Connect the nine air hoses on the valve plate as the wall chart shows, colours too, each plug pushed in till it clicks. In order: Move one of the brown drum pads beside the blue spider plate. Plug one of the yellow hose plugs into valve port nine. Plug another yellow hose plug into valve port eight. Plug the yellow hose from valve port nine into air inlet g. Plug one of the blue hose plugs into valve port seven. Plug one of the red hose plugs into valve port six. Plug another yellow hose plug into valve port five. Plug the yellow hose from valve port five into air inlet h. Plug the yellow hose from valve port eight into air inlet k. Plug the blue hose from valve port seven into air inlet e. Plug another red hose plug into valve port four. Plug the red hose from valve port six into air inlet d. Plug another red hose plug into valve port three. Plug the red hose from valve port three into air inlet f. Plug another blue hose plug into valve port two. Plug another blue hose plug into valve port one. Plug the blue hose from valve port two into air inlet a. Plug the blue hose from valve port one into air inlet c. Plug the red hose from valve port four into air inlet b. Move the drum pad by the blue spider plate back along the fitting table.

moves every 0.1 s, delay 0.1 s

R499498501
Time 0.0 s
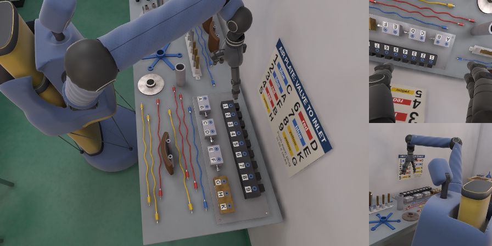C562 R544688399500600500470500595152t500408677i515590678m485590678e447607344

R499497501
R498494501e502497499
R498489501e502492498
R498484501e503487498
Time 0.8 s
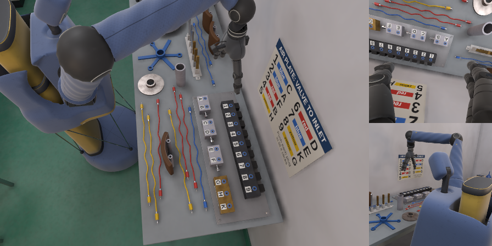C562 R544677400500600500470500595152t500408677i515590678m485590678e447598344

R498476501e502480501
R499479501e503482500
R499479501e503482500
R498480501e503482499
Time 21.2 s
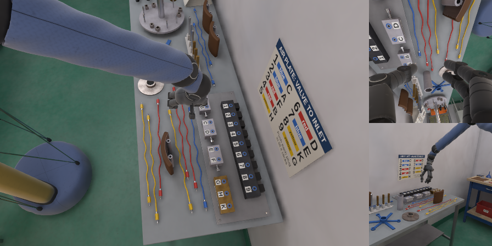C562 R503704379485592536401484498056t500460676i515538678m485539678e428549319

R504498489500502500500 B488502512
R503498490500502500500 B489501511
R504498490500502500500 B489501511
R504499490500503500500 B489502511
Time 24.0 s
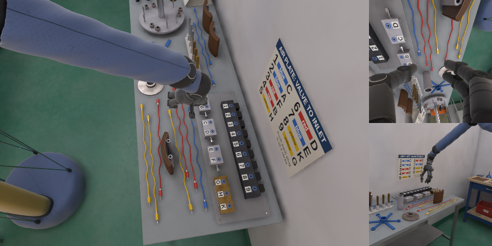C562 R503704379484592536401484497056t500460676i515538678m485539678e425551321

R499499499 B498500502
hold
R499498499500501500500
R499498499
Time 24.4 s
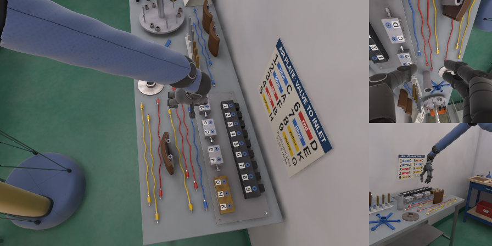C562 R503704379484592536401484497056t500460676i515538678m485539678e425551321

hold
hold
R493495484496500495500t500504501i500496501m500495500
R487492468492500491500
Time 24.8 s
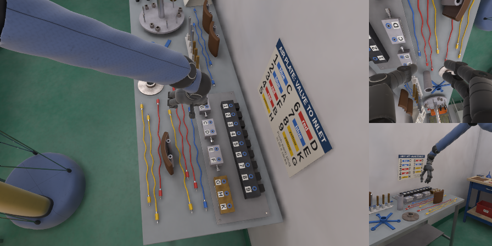C562 R503704379485592535401485498056t500460676i515538678m485538678e424551321

R479491460491500491500t500501500i500500501m500499500
R474495459491499493500t500507499i500495499m500494499
R473498459491497495500t500501500i500498500m500499500
R473500459490496497500
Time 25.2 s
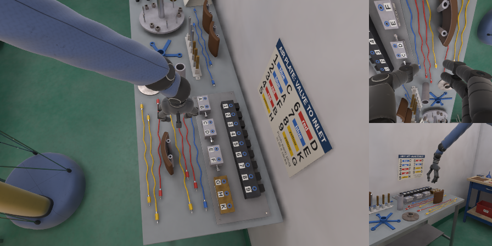C562 R494702361497597522400497498046t500466676i515534678m485533678e418537318

R473503459489495498500
R475506462489494498500
R478515469491494498500
R483525476492495499500
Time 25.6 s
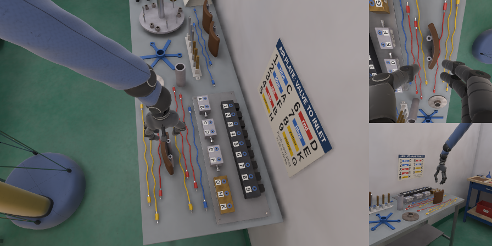C562 R483705344500600507401501490046t500465677i515534678m485533678e415528322

R490532486494496500500
R496531496
R499518500
hold
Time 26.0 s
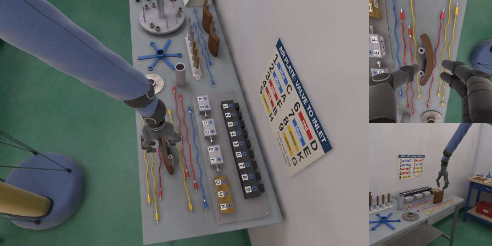C562 R479718339500600500401500485046t500465677i515534678m485533678e419535326

hold
R497498500
hold
hold
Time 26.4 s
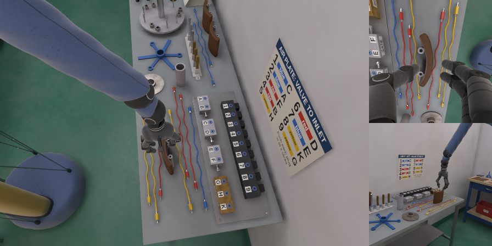C562 R479718339500600500401500485046t500465677i515534678m485533678e420535326

hold
R500500500
hold
hold
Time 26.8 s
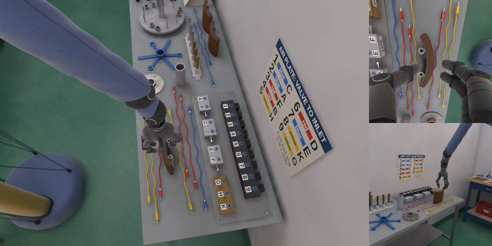C562 R480719339500600500401500485046t500465677i515534678m485533678e420536326

hold
R499506500507500501500t500503499i500497499m500498499
R500515500515500502500t500511497i500491498m500492498
R500521499517500502500t500503499i500497499m500498499
R500522498516500502500t500511497i500492498m500491498
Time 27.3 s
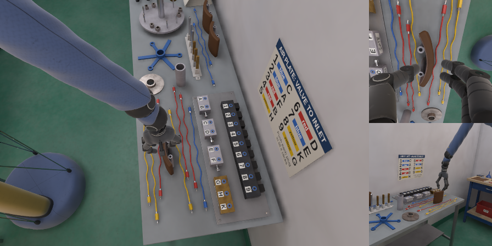C562 R480722339498599511401500485040t500468676i515531678m485531677e421540322

R499523500512500502500t500497501i500502501m500502501
R498522502507500501500t500504500i500496500m500497500
R497519502504500500500t500495502i500503501m500503501
R498515501i500502501m500502501
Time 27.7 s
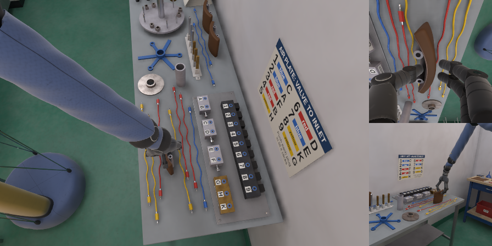C562 R480733340495596527401499485033t500472675i515527677m485528677e424552317

R498510500
R499504500
hold
R499499500
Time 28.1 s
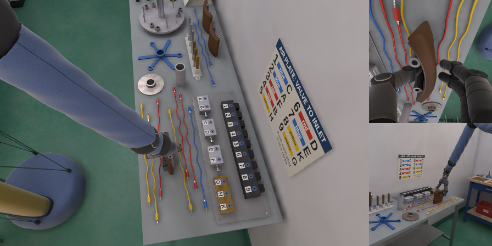C562 R480738340495596529401500485037t500470676i515529678m485529678e425556317

R499499500t500503500i500495500m500496500
Rt500511500i500488500m500488500
Rt500511500i500488500m500488500
Rt500511500i500494500m500489500
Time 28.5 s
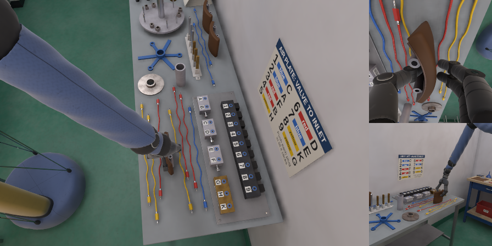C562 R480738340496596529401500485024t500476676i515522678m485523678e425556317

Rt500504500i500494500m500495500
Rt500499500i500498499m500499499
Rt500507497i500492497m500493497
Rt500516493i500487495m500488495
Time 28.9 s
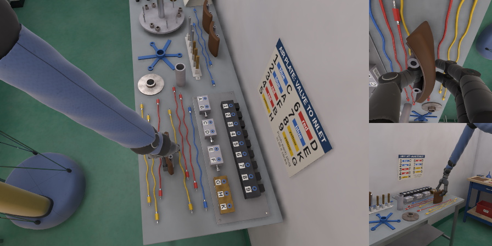C562 R480738340496596529401500485015t500480677i515518678m485517678e425556317

Rt500521490i500484493m500485494
Rt500521490i500483493m500485494
Ri500483493m500484493
Ri500482493m500483493
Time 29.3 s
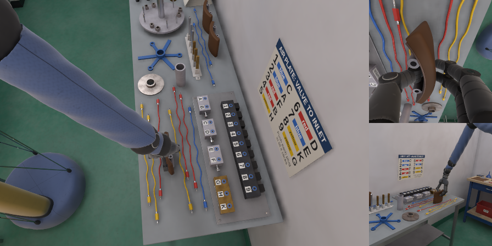C562 R480739340496596529401500485011t500483675i515516678m485516677e425557317

Rt500521490
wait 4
R499496500
hold
hold
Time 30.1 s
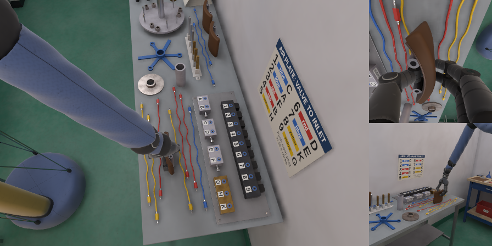C562 R480738340496596529401500485011t500483675i515516678m485516677e425556317

R498498500
hold
hold
R499495500e501506498
R499492500
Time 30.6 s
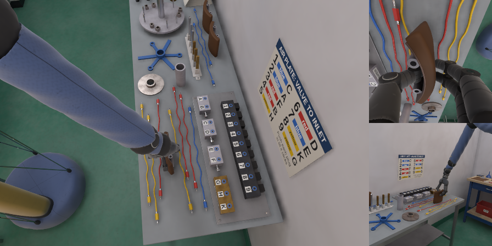C562 R479738340496596529401500485011t500483675i515516678m485516677e425556317

R499488499
R499484499
R499480500
R498478501
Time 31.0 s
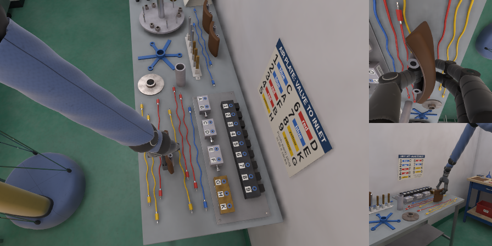C562 R480733340496596529401500485011t500483675i515516678m485516677e423553315

R499479500
R499482500
R499489500
hold
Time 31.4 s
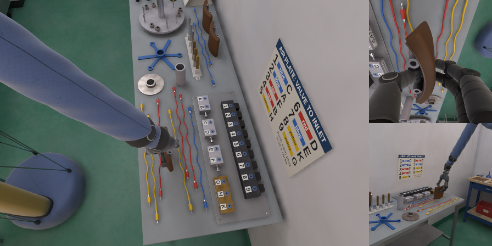C562 R479725340496596529401500485011t500483675i515516678m485516677e421546314

hold
hold
hold
R494493516
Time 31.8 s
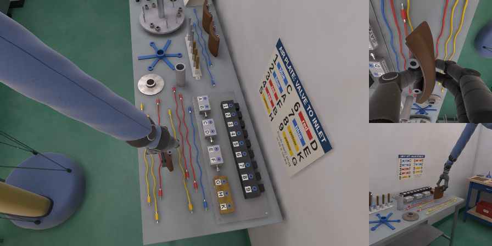C562 R480725340495596529401500485011t500483675i515516678m485516677e421546314

R489488532
R486488540
R484492543
R483495545
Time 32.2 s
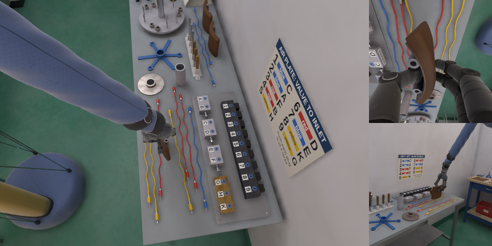C562 R475722353496596529401500485011t500483675i515516678m485516677e420542316

R483496547e505506507
R482496546e505508506
R481496547e506509508
R481497548e507511510
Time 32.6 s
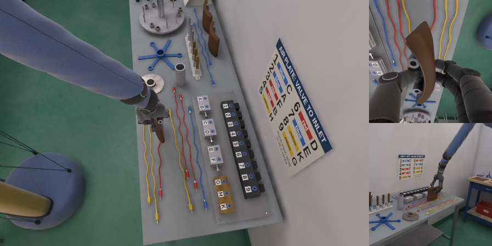C562 R468721374496596529401500485011t500483675i515516678m485516677e420541318

R481497548e508513510
R480497548500499500500e508516510
R482497548
R482498548
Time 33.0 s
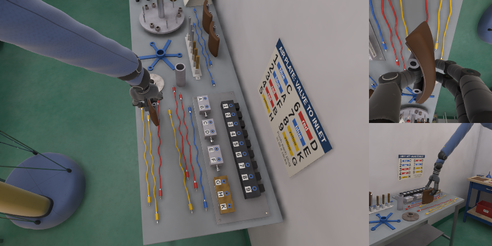C562 R460721396496596529401500485011t500483675i515516678m485516677e422545322

R482497549
R483497549
R483498549
R484498549t500520491i500483493m500484494
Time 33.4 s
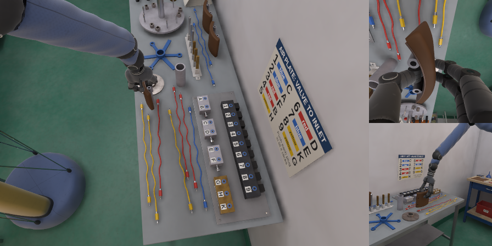C562 R453721418496596529401500485011t500483675i515516678m485516677e426552327

R485498550
R486498551
R487498550
R487498550
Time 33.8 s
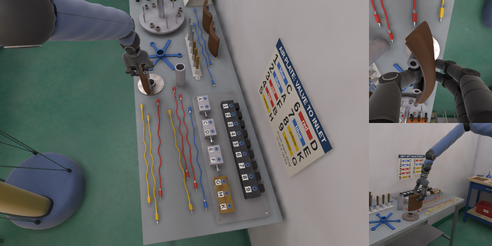C562 R448721440495596529401500485011t500483676i515516678m485516677e431564333

R487499551
R489499550
R489499551
R491499550500500499500
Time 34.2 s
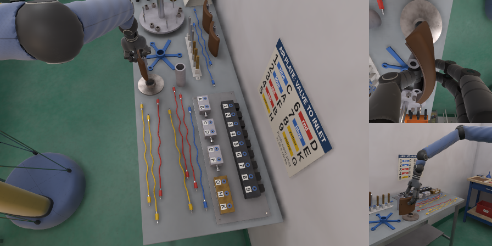C562 R443721463495596529401500485011t500483676i515516678m485516677e434582342

R491499550
R491499549
R490500550e495552539
R491501549e493545544
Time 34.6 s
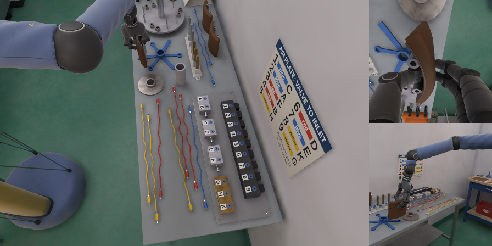C562 R440722485495596529401499485011t500483676i515516678m485516677e435605354

R491500548e490541544
R490501546e488538544
R490502544e487532544
R490503541e486528543
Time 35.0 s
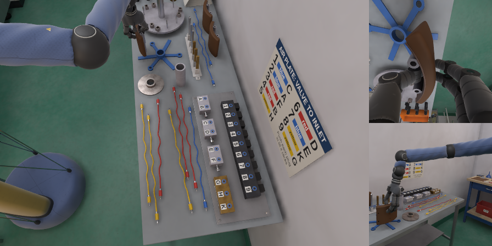C562 R437724506495596528401499485011t500483676i515516678m485516677e431622373

R490505538e486522541
R491508532e486519535
R492509526e487517530
R494513516
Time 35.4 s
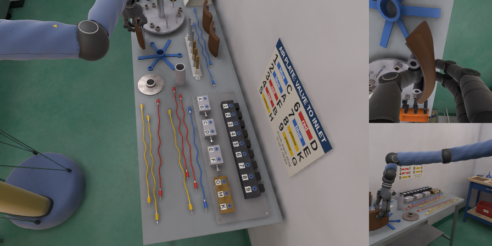C562 R433728523495596528401499485011t500483676i515516678m485516677e426632390

R497515507
R498509501
hold
hold
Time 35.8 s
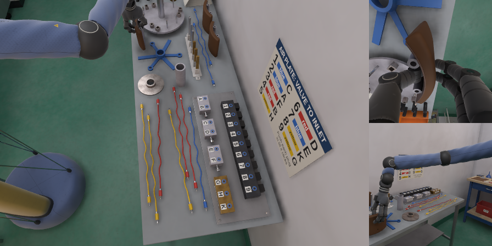C562 R432734526495596528401499485011t500483676i515516678m485516677e423636395

hold
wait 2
R499497498
hold
R499497498
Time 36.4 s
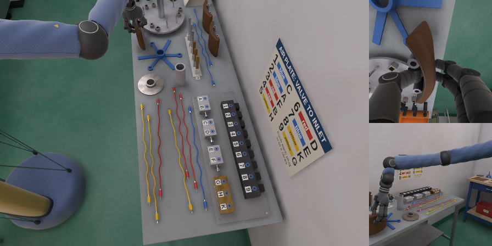C562 R432734526495596529401500485011t500483676i515516678m485516677e423636394

hold
hold
hold
R498502499
R497506499
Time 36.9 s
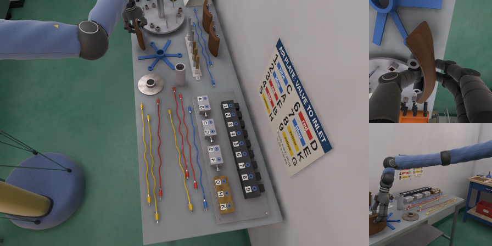C562 R432734526495596529401500485011t500483676i515516678m485516677e423636394

R497507498
R499504498
R499502499
R499501499
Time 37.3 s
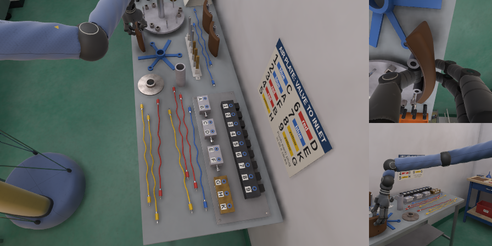C562 R432737526495596529401500485011t500483676i515516678m485516677e423637394

R499500499
R499499499
hold
hold
R498499499
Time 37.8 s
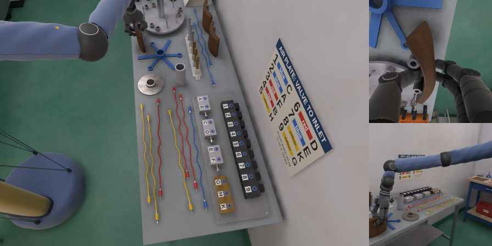C562 R432739526495596529401500485011t500483675i515516678m485516677e422638394

R498500499
R499501499
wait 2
R498499499
R498498499t500515494i500487496m500489496
Rt500505498i500496499m500496499
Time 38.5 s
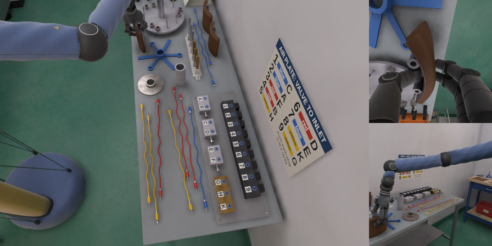C562 R432739526495596529401500485011t500483676i515516678m485516677e422638394

Rt500499500i500501500m500501500
Rt500498500i500502500m500502500
Rt500497500i500503500m500503500
Rt500497500i500504500m500504500
Rt500489500i500510500m500510500
Rt500488500
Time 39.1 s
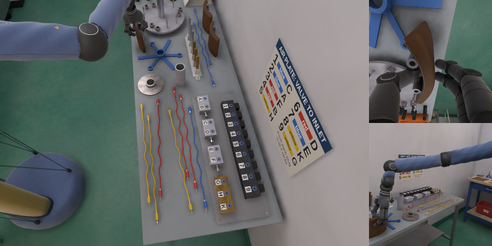C562 R432739526496596529401500485018t500479676i515519678m485519678e422638394

Rt500493500m500507500
Rt500499500
R499497499
R499492499
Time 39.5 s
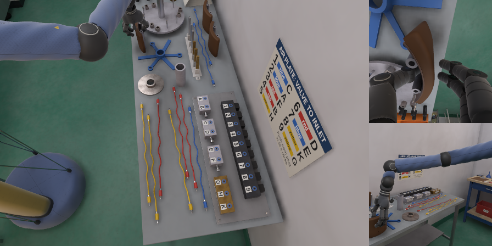C562 R432739526496596529401500485037t500469676i515528678m485528678e422638394

R499485499
R499476498
R499469497
R500463495
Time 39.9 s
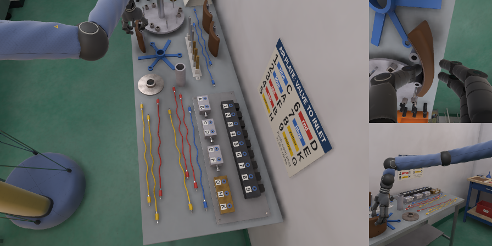C562 R432733526496596529401500485036t500470676i515528678m485528678e423636394

R500462492
R501464487
R501470484
R501482489
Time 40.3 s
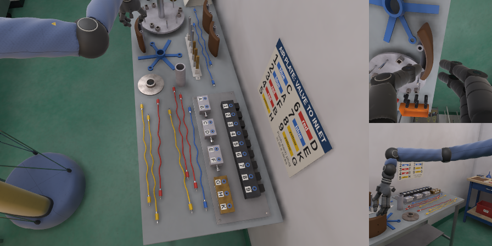C562 R432718522496596529401500485036t500470676i515528678m485528678e427629389

R499494496
hold
hold
Rt500500501i500501500m500501500
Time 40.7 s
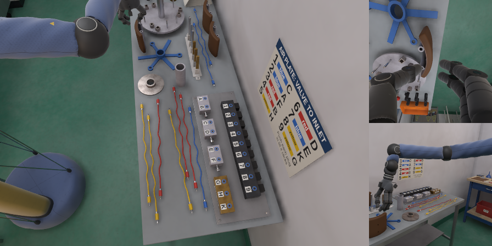C562 R433714520496596529401500485036t500470676i515528678m485528678e428627387

R499497498t500491504i500509503m500509503
Rt500473506i500529505m500526505
Rt500455504i500543503m500546503
Rt500452498i500551497m500547498
